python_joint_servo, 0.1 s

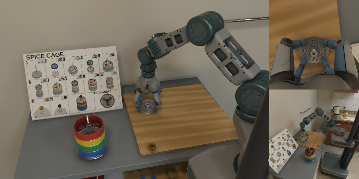R joints 18 -53 46 86 0 47 9, 583 211 31, 0 0 -100, 90 44 0, 80, tips 0 -49 157, 48 0 157, 0 51 157, -49 0 157. Torso joints 574. Base. Camera -318 449 744, 81 -16 -56, -20 -98 -1
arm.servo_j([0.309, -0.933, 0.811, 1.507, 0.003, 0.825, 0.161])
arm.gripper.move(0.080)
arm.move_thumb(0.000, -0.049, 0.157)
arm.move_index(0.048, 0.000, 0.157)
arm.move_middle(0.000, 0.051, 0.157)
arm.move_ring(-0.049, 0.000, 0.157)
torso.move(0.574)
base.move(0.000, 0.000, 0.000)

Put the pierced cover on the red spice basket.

arm.servo_j([0.309, -0.930, 0.812, 1.504, 0.003, 0.827, 0.158])
arm.gripper.move(0.066)
arm.move_thumb(0.000, -0.042, 0.156)
arm.move_index(0.040, 0.000, 0.156)
arm.move_middle(0.000, 0.042, 0.156)
arm.move_ring(-0.040, 0.000, 0.156)
